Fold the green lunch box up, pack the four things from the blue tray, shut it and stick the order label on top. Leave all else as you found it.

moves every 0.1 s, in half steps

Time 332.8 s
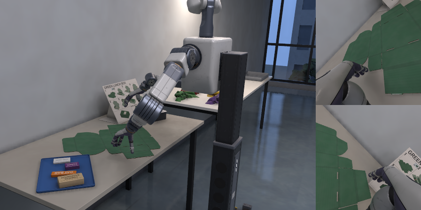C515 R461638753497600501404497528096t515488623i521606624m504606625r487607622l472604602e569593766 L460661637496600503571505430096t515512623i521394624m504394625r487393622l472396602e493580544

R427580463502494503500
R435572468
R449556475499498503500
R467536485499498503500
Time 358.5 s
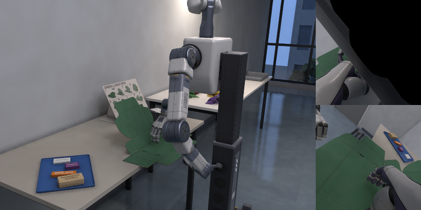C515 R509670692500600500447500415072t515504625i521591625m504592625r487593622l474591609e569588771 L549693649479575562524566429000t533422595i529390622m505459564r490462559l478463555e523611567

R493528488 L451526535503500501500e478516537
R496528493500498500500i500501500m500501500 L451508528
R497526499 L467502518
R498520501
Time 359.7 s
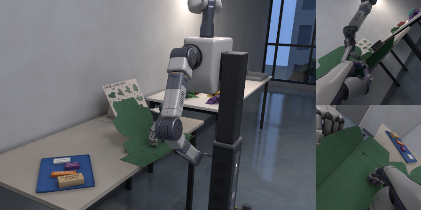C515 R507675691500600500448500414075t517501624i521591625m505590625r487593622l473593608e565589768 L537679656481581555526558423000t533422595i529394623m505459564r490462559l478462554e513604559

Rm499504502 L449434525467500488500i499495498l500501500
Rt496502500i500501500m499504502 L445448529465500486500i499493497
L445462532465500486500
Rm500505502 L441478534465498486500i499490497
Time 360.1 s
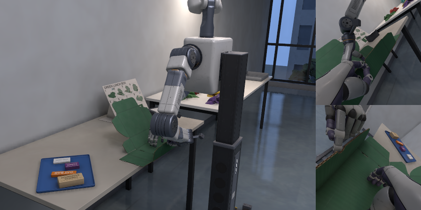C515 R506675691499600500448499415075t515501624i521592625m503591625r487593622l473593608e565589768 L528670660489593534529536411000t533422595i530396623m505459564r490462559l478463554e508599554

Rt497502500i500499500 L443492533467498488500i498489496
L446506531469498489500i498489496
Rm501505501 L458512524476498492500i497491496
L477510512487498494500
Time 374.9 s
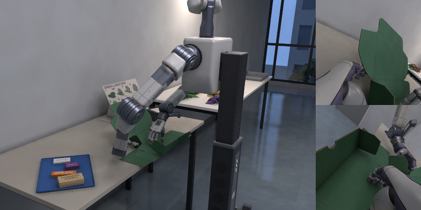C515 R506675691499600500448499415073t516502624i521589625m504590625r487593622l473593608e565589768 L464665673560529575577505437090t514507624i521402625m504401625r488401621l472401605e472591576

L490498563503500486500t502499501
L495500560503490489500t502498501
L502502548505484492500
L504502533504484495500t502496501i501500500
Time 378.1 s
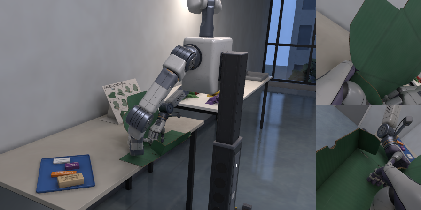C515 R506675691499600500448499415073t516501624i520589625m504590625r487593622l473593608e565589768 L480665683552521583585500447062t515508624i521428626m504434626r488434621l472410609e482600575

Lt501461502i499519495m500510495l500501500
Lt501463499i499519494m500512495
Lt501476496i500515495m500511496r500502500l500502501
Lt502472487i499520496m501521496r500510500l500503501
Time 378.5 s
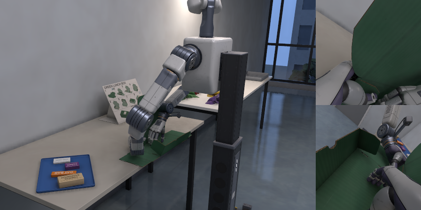C515 R506675691499600500448499415073t516502624i520589625m504590625r487593622l473593608e565589768 L480665684552521583585500447008t516469626i521446621m504445621r488437621l472411609e483600575

Lt502476486i498526494m501521497r500516500l500502501
Li498525492
L502502499t503472488m502516493l500499500
Lt504469487i498519489m501515491r501505497l501499499
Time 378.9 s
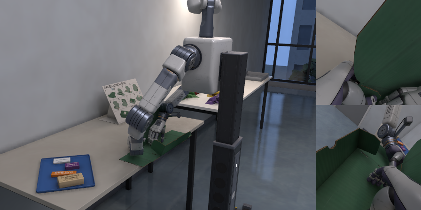C515 R506675691499600500448499415073t516501624i521589625m504590625r487593622l473593608e565589768 L479665683551521583585500447005t514475624i521455624m504454625r487451622l472413610e482600575

L504502500i497517490r501505497
L504504500m502513492
L504506500i498516491r500503499
L504508500
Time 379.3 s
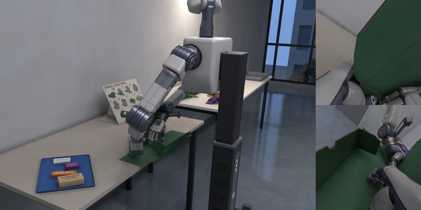C515 R506675691499600500448499415073t516501624i521589625m504590625r487593622l473593608e565589768 L479665683551520583585501447005t514476624i521456623m504454625r488452621l472415610e482600575

hold
Li498516491m502512493r501504498
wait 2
Rt499511500i500495500m500496500r500490500l500493501 L503508501
Rt500525499i500487500m500492500l500493501 L501508502
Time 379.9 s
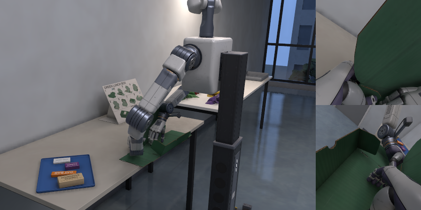C515 R506675691499600500448499415073t516501624i521589625m504590625r487590622l473590609e565589768 L479665684551520583585501447005t515476624i521456623m504455624r488452621l472415610e482600575

R507512503t501540495i500479499m500488499l500495500 L498508504
R509500506t502545492i500476498m500487499r500497500l499499499 L496508505
R519484519t503537489i500476496m500487498r500495500l499497498
R531462530t499481504i501505501m500499502l499499499
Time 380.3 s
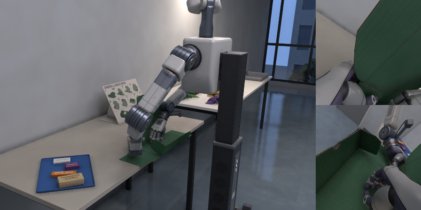C515 R509673693500600500448500415006t517547616i520563623m504573623r487580622l473580611e566588769 L478665684552520583585500447005t517475624i521456623m504456624r488454621l472415610e482600576

R542434533m500503502 Lm501510494r500501499
R539432528l499501499
R522458517t499490501l500500499
L502508499
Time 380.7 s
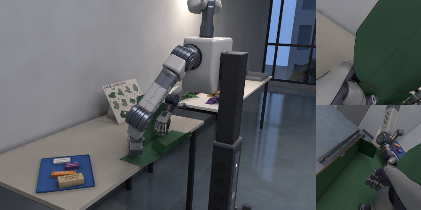C515 R515662698499600500448500415046t515516625i521578626m504577625r488579622l473580609e575581776 L478665684552520583585500447005t517475624i521455624m505455624r488454620l472415610e482600576

hold
R498500501 L498500501500500500500
L500500500t500468487
hold
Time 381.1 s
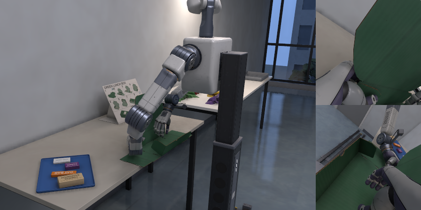C515 R515662698500600500448500414047t515516625i521578626m504577625r488579622l473580609e574581776 L478665684552520583585500447005t517475624i521455624m505456624r488455620l472415610e482600576

Li498516491m500508495r500501500
hold
R500500500 Lt500469488i498516492r501502499
R513470506497502499500 L502504499t498477493i498512495m499506497r500501500l500496499
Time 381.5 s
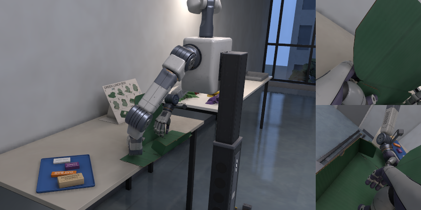C515 R515662698500600500448500415047t515516625i521578626m504578625r488579622l473580609e574581776 L478665684552520583585500447005t517475623i521454624m506455624r488455620l472415610e482600576

R529428517494504499500 L503508498t498479493
R539420532487512499500 L505508497498500501500t498476492i498512494
R539448544480518494500 Lt498471490i496512494m501507497r501502499
R537474552471524492500 Lt498468487i496515492m502508496r501503498
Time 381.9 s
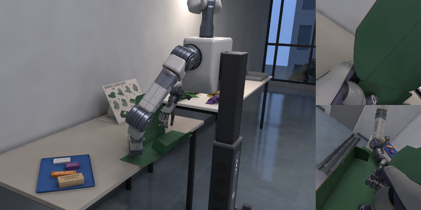C515 R522649704502599490441493420047t515516625i521578626m504578625r487579622l473580609e585571782 L478665684551521583585501448005t517475623i522454624m504455625r488455620l472411609e482600576

R533484557469526491500 Li497516491m502509495
R532490558470528493500e574458508 Lt499465486
R531494556470528493500e576476497
R526500552469528491500e574492489
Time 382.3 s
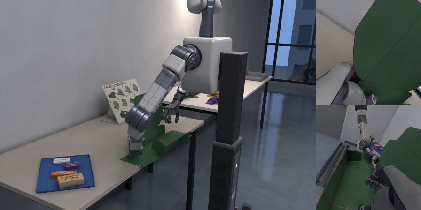C515 R529647715503595469426481436047t515516625i521578626m504578625r487579622l473580609e600563784 L478665684551520583585501448005t517474623i521454624m503455625r488456620l472411609e482600576

R517506550469528491500
R512512549469528491500 Lt498465485i497517491
R511516547470528493500
R508516547468528494500
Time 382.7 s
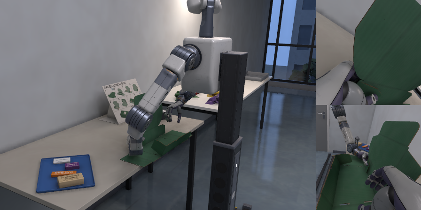C515 R531649724500586449414474456047t515516625i521578626m504578625r487579622l473580609e610564781 L478665684551520583585501448005t517474623i521454624m503455625r488456620l472411609e482600576

R510516546468528494500e536524478
R511516547470530493500e536526475 Lt497466486
R513516546469528491500e533528474
R511516547469528491500e528532473
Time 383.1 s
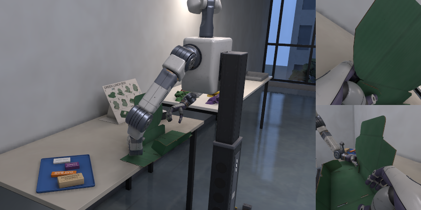C515 R533651733492573432406471480047t515516625i521578626m504578625r487579622l473580609e617569777 L478665684551520583585501448005t517474623i521454624m503455625r488456620l472411609e482600576

R510516546470528493500e526536470
R509518544470528493500e524538466
R502518541470528493500e518544465 Lt496466485r501504498
R489522535469528491500e509552461
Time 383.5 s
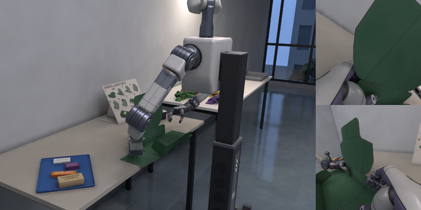C515 R534653740482560422404473501047t515516625i521578626m504578625r487579622l473580609e622576770 L478665684551520583585501448005t517474623i521454624m503455625r488456620l472411609e482600576

R474524530469528491500e500562458
R463526528470528493500e491566456
R459526525470528493500e486566455
R458526524470528493500e482562452
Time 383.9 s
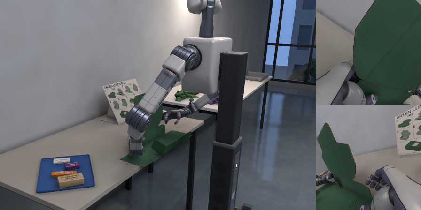C515 R527658746469544415405481525047t515516625i521578626m504578625r487579622l473580609e621589762 L478665684551520583585501448005t517474623i521454624m503455625r488456620l472411609e482600576

R460526523470528493500e478560450
R461528524470528493500e475558449 Lt495466485r501505497
R458526524470528493500e471554450
R445524525474522493500e458552455
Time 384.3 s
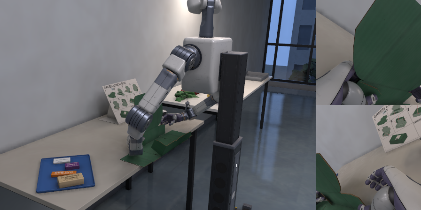C515 R519662751455527415411493545047t515516625i521578626m504578625r487579622l473580609e616600752 L478665684551520583585501448005t516474623i521454624m503455625r488456620l472411609e482600576

R429518526482516494500e440548464
R419514506491510496500e437542467
R421508476e450536461
R452504445e485528457
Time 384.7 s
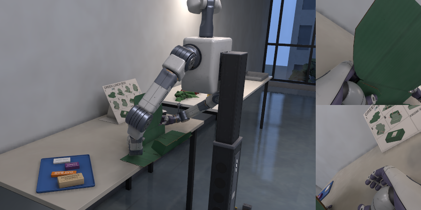C515 R502665750449520417415500552047t515516625i521578626m504578625r487579622l473580609e604609744 L478665684551520583585501448005t516474623i521454624m503455625r488456620l472411609e482600576

R495500428
R531502422 Lt494466485m502510494
R548500423
R533500428 Lm502509495r501505497
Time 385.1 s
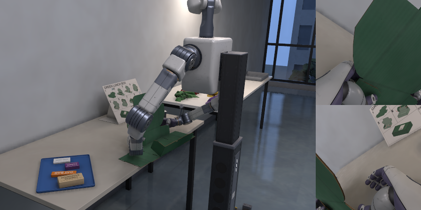C515 R508665735449521417415500553047t515516625i521578626m504578625r487579622l473580609e612611736 L479665684551520583585500447005t517474623i521453624m505455625r488456620l472411609e482600576

R503500430 Li497517491m500507496
R476500428e501508471
R464502428t501499500e491512475 Lt493467486i497519490m502510494
R466502439e488512477
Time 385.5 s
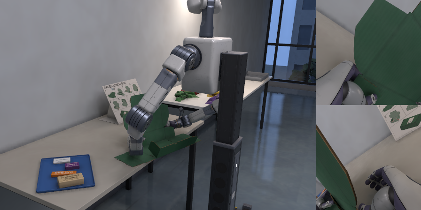C515 R505665723449521417415500553045t514518624i521578626m504578625r487579622l473580609e614612730 L479665684552520583585500447005t517473623i521452625m503455625r488456620l472411609e482600576

R472500451e489512479 L497506499
R483500468t502497500e493506485 Lm501508495r502506497
Rt502496500e497502492
Rt502495500
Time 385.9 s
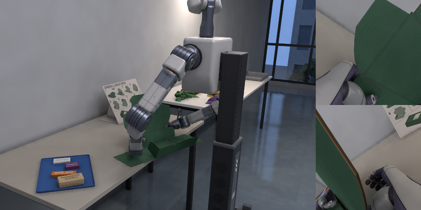C515 R501665717449521417415500552044t514519624i521578626m504578625r487579622l473580609e613614727 L479665684553520582584500446005t516474623i521452625m503455625r488456620l472411609e481599576

Lt492467486m502509494r501506496
Rt502494500
R499500498t502494500
R503500508t502493500
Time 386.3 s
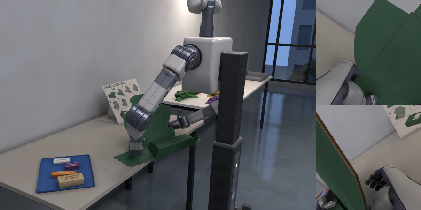C515 R501665717449521417415500552045t514518624i521578626m504578625r487579622l473580609e613614727 L479665684553520582584500446005t516474623i521452625m504455625r487456620l472411609e481599576

R507502522
R514502538t502494500
R522502550
R528502553 L498506501498494501500
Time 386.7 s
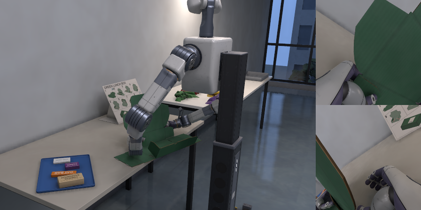C515 R505665724449521417415500552050t516512624i521578626m504578625r487579622l473580609e613613729 L479665684553520583584500446005t516474623i521452625m504455625r487456620l472411609e481599576

R533502553 L499506498498492501500
R534502547t500501501e514488522 L501506497500490500500m501509495r502507496
R532502539t499503501e513488520 L501506497501486502500
R530502529t499504500 L501506497499484503500t492467486m500507496
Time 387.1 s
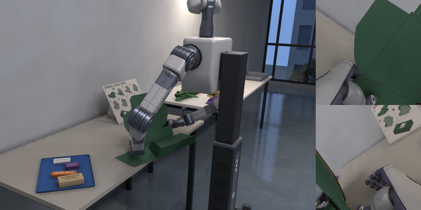C515 R510665732449521417415500553049t516513625i521578626m504578625r487579622l473580609e616610733 L479665684548520585587500451005t516474623i521452625m506455625r487456620l471411609e484601575

R525502517 L502506496498484501500m499505497
R519500507 L502506496498484501500m500507496r504507495
R512500504t499500500 L502506496498482501500m502510494
L502506496498482501500m500508495r502509494
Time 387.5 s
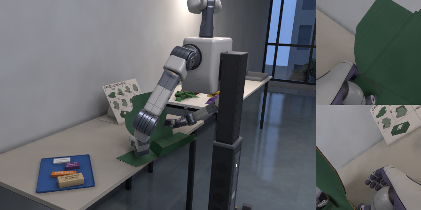C515 R515666735449521417415500553045t515517624i521578626m504578625r487579622l473580609e618609734 L479665683539521590592500460005t515474623i521453625m505454626r492454620l472411609e490603572

L501506497500482500500m500508496r498505495
Rt500498500 L501506497500486500500t493467487i497518491m501509495
L499506498498488501500m502511494
Rt500496500
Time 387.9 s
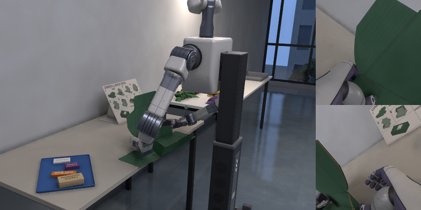C515 R515666735449521417415500553044t515518624i521578626m504578625r487579622l473580609e618609734 L479665683533520592594499466006t514474623i522453625m505454626r489453619l472411609e494604570

L497508499499494503500i497517491m500507496
Rt500496500
Rt500496500
Rt500495500
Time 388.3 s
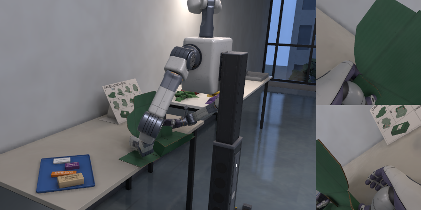C515 R515666735449521417415500553045t515517624i521578626m504578625r487579622l473580609e618609734 L479665683533520592594500467006t514474623i521453625m505454626r489453619l472411609e495605570

hold
hold
Rt500496501
Rt500493501i500503500m500504500r500503500l500504500
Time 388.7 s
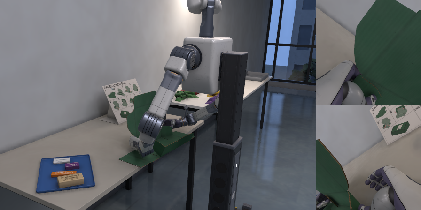C515 R515666735449521417415500553047t515515624i521578626m504578625r487579622l473580609e618609734 L479665683533520592594500467006t514474623i521453625m505454626r489453619l472411609e495605570

R500500496500502500500t501490500i500505500m500506500r500505500l500506500
R502500492500504500500t501490500
R504500483500506500500
R506500480500508500500 Lt495467487r501507495
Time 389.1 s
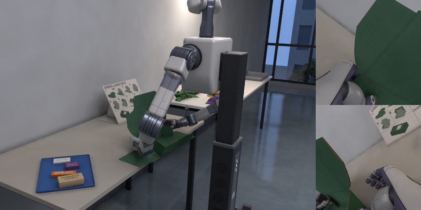C515 R515665733446521418417500555061t515507625i521583626m504583625r487583622l473586609e620609732 L479665683533520592594499467006t514474623i521453625m505454626r489453619l472411609e495605570

R503500475500508500500
R497498473500508500500
R488500470t500499500
R481500469t500500499 Lm500508495r500506496
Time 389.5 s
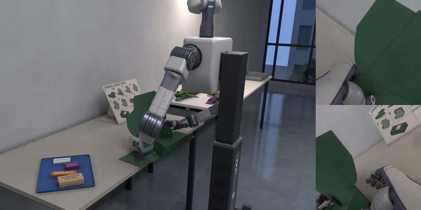C515 R514665727443521421419500559062t515506625i521583626m504583625r487583622l473586609e622610727 L479665683533520592594500467005t515473623i521452625m506454626r489453619l472411609e495605570

R471500469t500501500
R462500469t500502500
R457500465t500503500e479512492 Lt496468487m497506496
R456500464e479512492
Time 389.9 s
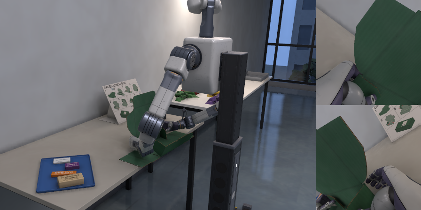C515 R507665721443521421419500558060t515508624i521583626m504583625r487583622l473586609e619612724 L479665683532520593594500467005t515473623i521452625m506453626r488453619l472411609e495605570

R464500468t500503500e480510491 Lm498508496
R472498475t501503500e485508491 Lm500510495
R483498485e491504494
R491500494e496502498
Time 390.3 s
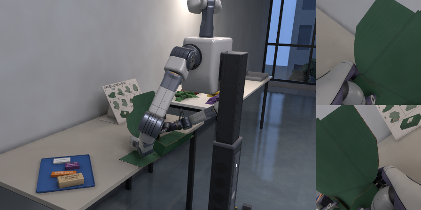C515 R503665716443521421419500558058t515510624i521583626m504583625r487583622l473586609e616614723 L479665683532520593595500467005t515473623i521452625m505453626r488453619l472411609e495605570

hold
hold
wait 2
Rt500501500i500491500m500490500r500491500l500490500 Lt496469488m501510494
R497502499i500488500m500488500r500488500l500488500
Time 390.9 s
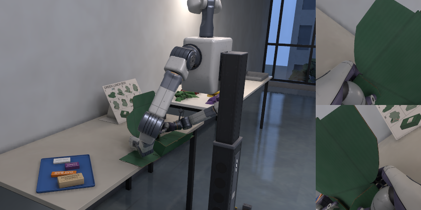C515 R503665716443521421419500558052t515510624i521578626m504578625r487578622l473580609e616614723 L479665683532520593595500467005t515473623i521452625m502454626r488453619l472411609e495605570

R496502500500498500500i500488500m500488500r500488500l500489500 L500508500m502511493
Ri500486500m500488500r500487500l500488500 Lm503512492
R494500501i500488500m500488500r500488500l500488500
Rt500509500i499498499m500501499r500496500l500496500
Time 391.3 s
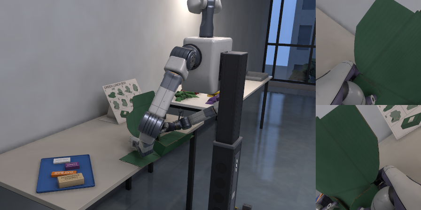C515 R502665716444521420418500558038t515511624i521563626m504564626r487564622l472566609e615614723 L479665683532520593595500467005t515473623i521452625m504454626r488453619l472411609e495605570

R494500499500498500500 Lm501511494
R496502500t501513499i500498498m500500499r500497500l500496500
R494500501i500496499l500495500
R496500500500498500500m500496500
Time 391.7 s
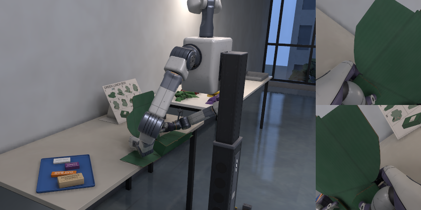C515 R501665716444521420418500557025t516522624i521561624m504564624r487560622l472562609e614614724 L479665683532520593595500468005t515473623i521452625m505453626r488453619l472411609e495605570

R496500500t500505499i500497500m500497500r500497499l500497500
R496502500t500505499i500497500
Rt500506499i500496500m500497500r500498500l500498500 L500508500498502501500
Rt500507500i500496500m500497500r500498500l500498500 L500508500498506501500
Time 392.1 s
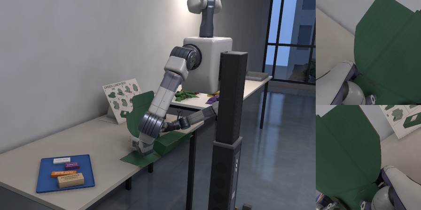C515 R500665716445521419417500556019t515526623i521557624m504561624r487558621l472559609e613614724 L479665683532520593594500467005t515473623i521452625m505453626r488453619l472411609e495605571

R498500501t500508499i500496499m500496500r500497500l500497500 L500508500498508501500
Rt501509499i500495499m500496500r500496500l500496500 L500508500498510501500
Rt501510498i500494499m500495499r500496500l501496500 L500510500498510501500
Rt501510498i500494499m500496499r500496500l501497500 L500510500498510501500
